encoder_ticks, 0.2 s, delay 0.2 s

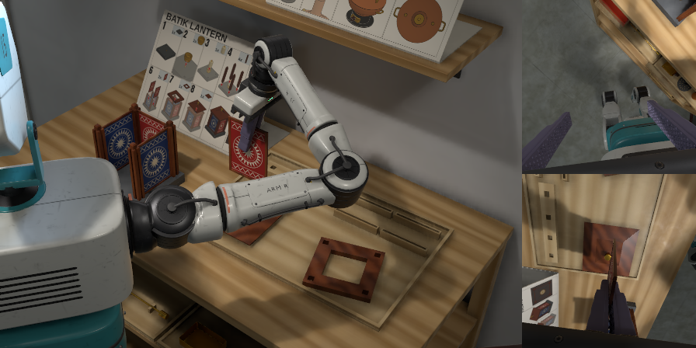R joints 123 90 -99 104 -78 99 -22, 393 -455 1050, 20 16 -97, -63 78 0, 3. L joints 150 32 -100 106 -35 99 -107, 284 112 1211, 0 0 -100, 0 -100 0, 128. Torso joints 348. Base. Camera -885 -145 1991, 76 -21 -61, -25 -97 1
3443,3068,922,3230,1162,3173,1797,3,3757,2415,909,3252,1646,3173,834,128,348,0,0,2048

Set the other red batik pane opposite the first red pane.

3444,2889,963,3172,1210,3178,1928,0,3756,2416,909,3252,1647,3173,834,128,348,0,0,2048
